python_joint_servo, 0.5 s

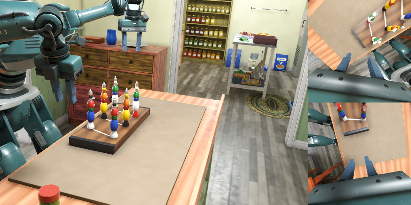R joints 95 70 -83 99 106 -93 -59, 440 -332 239, 0 26 -97, 100 0 0, 30. L joints 114 48 -95 107 110 -98 12, 419 201 299, 0 0 -100, -74 -67 0, 50. Torso joints 405. Base. Camera 877 -997 508, -26 91 -33, 95 29 6
right.servo_j([1.653, 1.223, -1.449, 1.731, 1.857, -1.630, -1.030])
right.gripper.move(0.030)
left.servo_j([1.995, 0.838, -1.656, 1.865, 1.912, -1.712, 0.205])
left.gripper.move(0.050)
torso.move(0.405)
base.move(0.000, 0.000, 0.000)

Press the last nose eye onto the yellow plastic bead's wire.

finish()
